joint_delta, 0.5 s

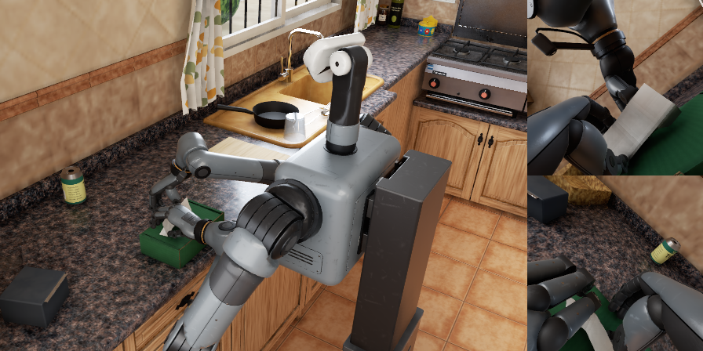R joints 36 26 -42 106 31 -86 40, 555 -22 988, -19 1 -98, 93 32 -18, 29, tips 17 26 124, 26 71 125, 6 71 126, -14 68 121. L joints 16 32 -65 109 -57 -72 93, 515 29 991, 72 3 -70, -69 -5 -72, 28, tips 17 -26 123, 26 -71 124, 6 -71 124, -15 -71 121. Torso joints 747. Base. Camera -344 917 1866, 46 -73 -50, -84 -55 4

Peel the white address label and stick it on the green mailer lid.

R539513550501553456474497t500500500i500497500m500498499r500500500 L501499498486499503506519t498519501i500500500m500500500r500501500 B500500500
